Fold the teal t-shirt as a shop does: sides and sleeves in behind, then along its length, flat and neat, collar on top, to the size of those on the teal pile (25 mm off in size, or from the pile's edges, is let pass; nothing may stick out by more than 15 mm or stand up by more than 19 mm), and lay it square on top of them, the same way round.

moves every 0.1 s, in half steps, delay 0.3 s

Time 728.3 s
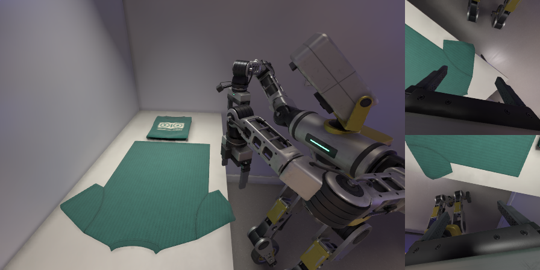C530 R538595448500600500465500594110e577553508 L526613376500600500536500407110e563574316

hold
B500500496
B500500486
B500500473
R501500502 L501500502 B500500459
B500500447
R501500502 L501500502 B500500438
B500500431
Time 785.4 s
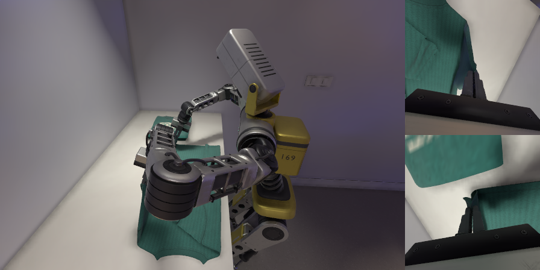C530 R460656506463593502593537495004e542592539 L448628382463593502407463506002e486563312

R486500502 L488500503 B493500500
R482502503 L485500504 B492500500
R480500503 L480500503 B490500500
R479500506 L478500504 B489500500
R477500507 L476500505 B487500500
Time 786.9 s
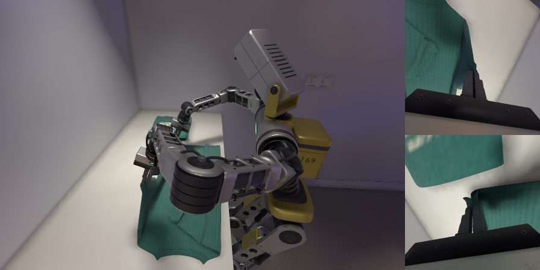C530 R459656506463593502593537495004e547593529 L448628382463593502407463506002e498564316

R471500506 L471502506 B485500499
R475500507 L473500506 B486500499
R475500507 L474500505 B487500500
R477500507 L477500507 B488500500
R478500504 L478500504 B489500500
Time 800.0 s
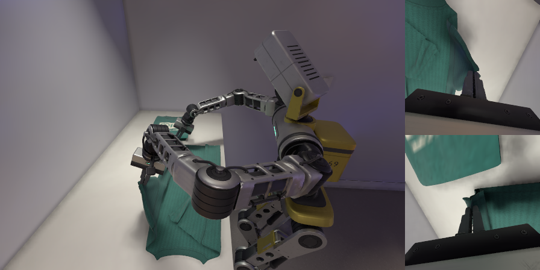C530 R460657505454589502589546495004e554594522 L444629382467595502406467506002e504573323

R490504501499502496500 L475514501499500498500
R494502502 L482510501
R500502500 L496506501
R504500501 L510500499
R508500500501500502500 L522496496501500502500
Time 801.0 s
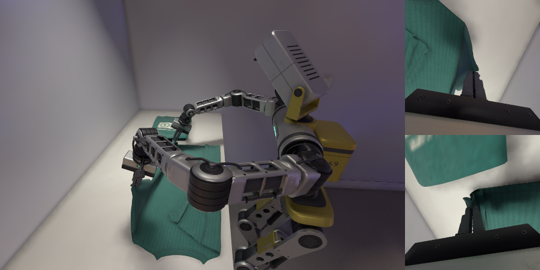C530 R459658505456590503589544495004e553594521 L441632382468595502406468506002e504575324

R516502500500500506500e520494513 L548502495499500502500e515494473
R516502500500500508500 L548506495499500502500e514490477
R516502498500500508500 L546506495501500502500
R516504498502500506500 L541506497501500502500
R512502497502500506500 L532506497
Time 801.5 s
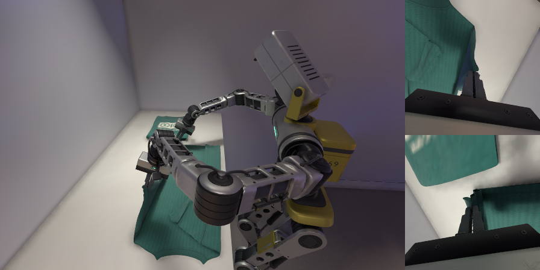C530 R463658505451587502587550495004e559594524 L453632381464593502407464506002e508573316

R508502498 L527506499
R504500499499500502500 L516504498500500500500
R502500499
L500500500
hold
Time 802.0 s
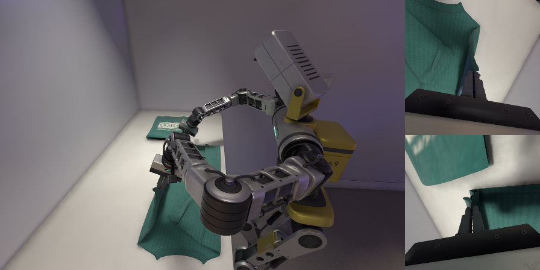C530 R467659505446584503584554495004e562594526 L463634380463593503407463506002e510574312

hold
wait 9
R502502501502500501500 L510506499
R506502500 L522514498501498502500
R510504499501500504500 L531520498
R510504499499500504500 L534524497499500502500
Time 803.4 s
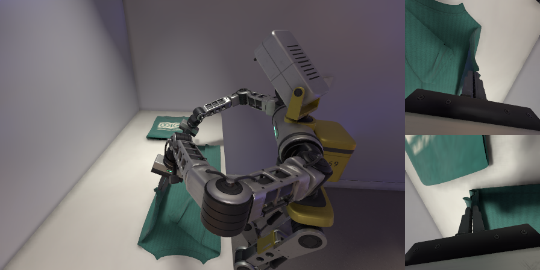C530 R467659505446584503584555495004e563594527 L463634380463593503407463506002e510574312

R511506501499500504500 L541530497499500504500
R513506501500500506500 L543534496
R513508501502500508500 L545538496501500504500
R513510501502500508500 L543540498500500508500
R513512501500500508500 L543544498501500510500e499516498
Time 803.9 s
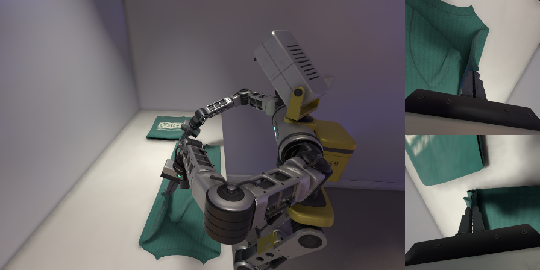C530 R469660505443582503582558495004e566595528 L472640379460592502409460505002e511577309

R514512498500500508500 L541546497501500512500
R512512499501500510500 L537548498502500514500
R510512499501500510500 L532548497500500516500
R510512499500500508500 L527544499499500517500
R508512500500500508500 L523538500501500518500
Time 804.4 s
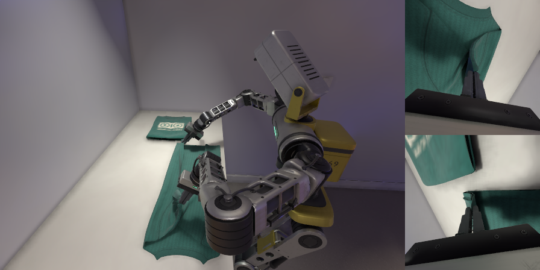C530 R473663505437577504577564496004e571598530 L483652379452588503412452505002e511583308

R506512500500500508500 L516532500501500518500
R506510498500500506500 L514528498501500518500
R506508500500500506500 L510524499500500516500
R504508501 L508520500502500514500
R502508501501500504500 L504514501501500512500
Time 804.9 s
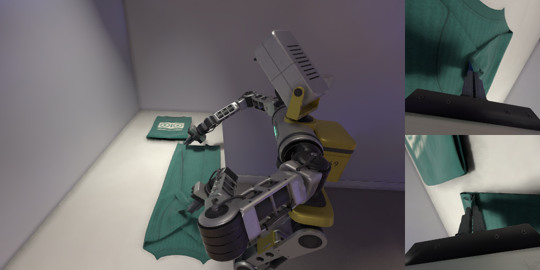C530 R475666505431572505572569496004e574600530 L489662378438579503421438505002e509593311

L504510499501500510500
R502502499 L502506499500500506500
R500500500 L500502500
hold
hold
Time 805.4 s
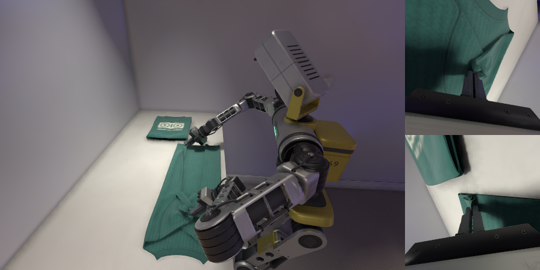C530 R476668505428570505570572496004e575602531 L491667378430571504429429504002e508598314

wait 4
R500498500498500501510 L498498501500500500510
R498498499498500501516 L496496501500502500518
R494494500 L494494500
R492492500500500500508 L492494500500500500508
R494492500 L492494500e497488503
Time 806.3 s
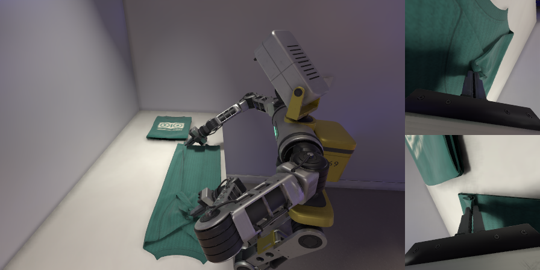C530 R476668505428570504569572496020e575602531 L491666378430571504429429504020e508598313

R494494500500500500506 L492494502500500500506
R494494500 L494494502
R496494501 L496494499
R504496501499500498500 L504498499499500496500
R515498500498500494500 L512500499498500492500
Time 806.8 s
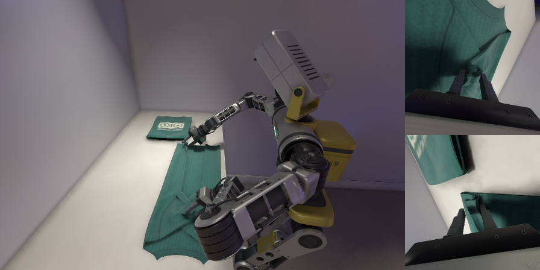C530 R474666505428570504569572496034e574601530 L489665379430571505429429504034e508595313

R520500498499500490500 L518502499499500490500
R524498497500500485500 L522502498501500487503
R531496498500500484500 L527502499500500484500
R532492497499500482500 L529500500499500482500
R533490499499500482500e505476505 L531498500499500482500
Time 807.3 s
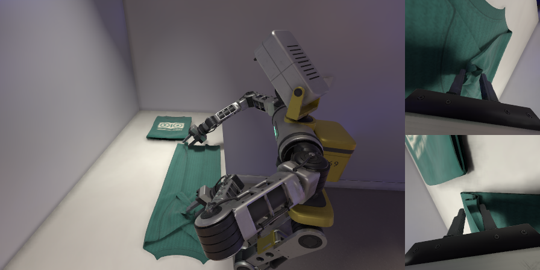C530 R477665504432573504573568495034e575599531 L492664378434575504425434505034e509594312

R532486497498500480500 L531496498498500480500
R532484497498500480500 L531494498498500478500
R531482498498500480500 L527492499498500478500
R527480499498500480500 L524492497498500480500
R525480499499500482500 L522490498499500482500
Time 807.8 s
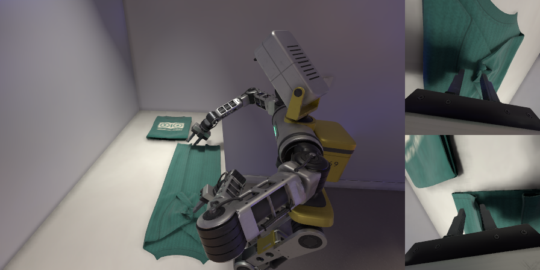C530 R486662504446584503584554495034e577594532 L500664378448585503415448506037e509592311

R520480498500500484500 L518490499500500484500
R518480499500500485500 L516490500500500485500
R512482499499500488500 L512490499499500488500
R510486499499500490500 L510492499499500490500
L504496501
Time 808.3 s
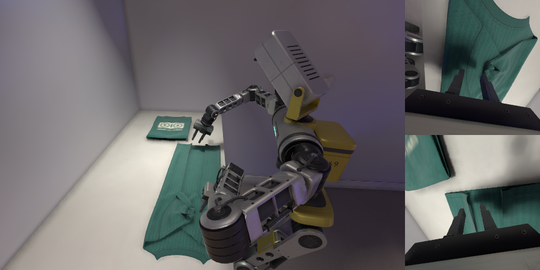C530 R492657503460592502592540494034e578590533 L506661377464593502407463506037e511588309

R502498499
hold
hold
L494498502499494498500
L487494504501488498500e496492507
L481492505503484497500e496486507
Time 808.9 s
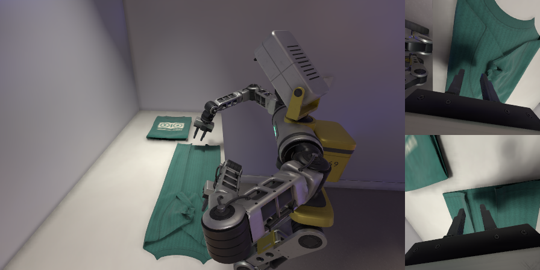C530 R494654503466594502594534494034e577590532 L507660377469595502405469506037e511587308

L479490506503482497503e496490507
L477490507503480497500
L473490508503478497500
L469490509503474497500
L469490509503472495500
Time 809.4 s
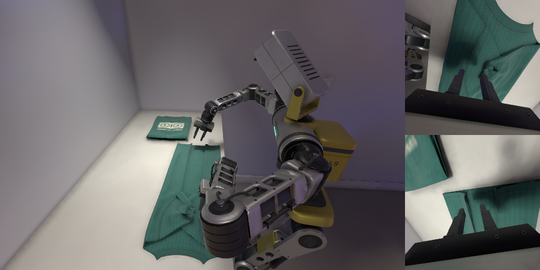C530 R494655503466594502594534494034e577590532 L503658379471596500404471493040e510585310

L469490509505470495500
L467492509505468495503
L468494511505466495500
L468496511505466495500
L467498509505464495500
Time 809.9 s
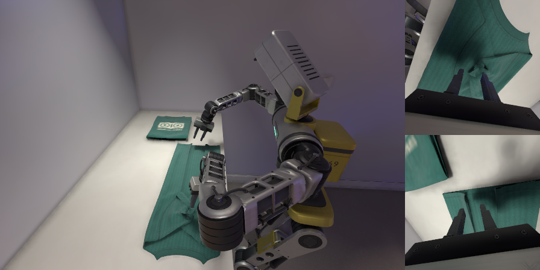C530 R494655503466594502594534494034e577590532 L494655381477597496409477465043e508585313

L468500511505464495500
L470504511507462494500
L472506510507462494503e493500512
L474508510505462495500
L474508510505464495500
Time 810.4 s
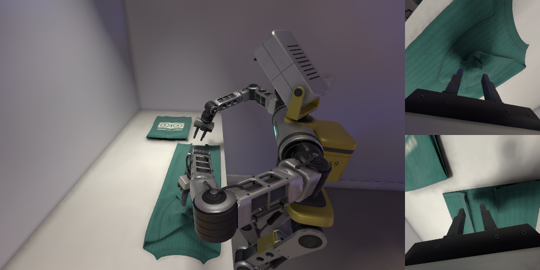C530 R494655503466594502594534494034e577590532 L486655384483598494423483439043e505586317

L477512508505464495500
L479516508505464496500
L482518509505466496500
L484518509507468494503
L485518506505470495500
